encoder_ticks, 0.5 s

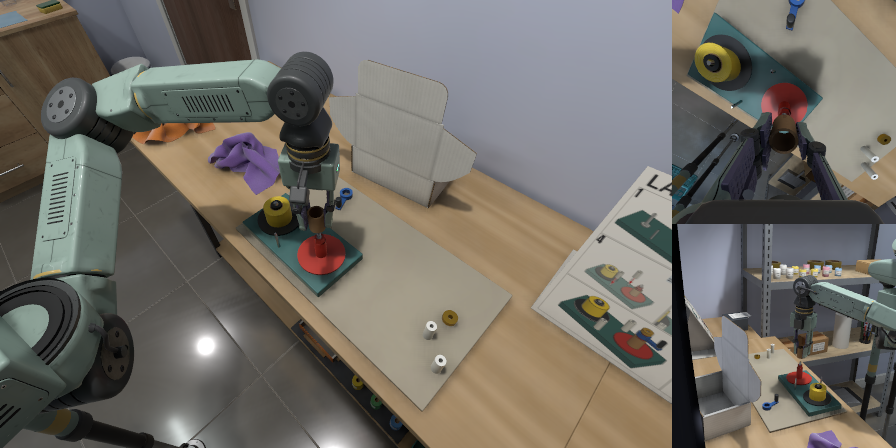R joints -45 113 69 111 60 99 84, 613 -122 157, 0 0 -100, 39 -92 0, 30. Torso joints 554. Base. Camera 302 -387 629, 51 37 -77, 54 -84 -4
1540,3339,2836,3308,2734,3179,3002,30,554,0,0,2048

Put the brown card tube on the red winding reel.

1533,3335,2857,3368,2785,3141,2970,24,554,0,0,2048
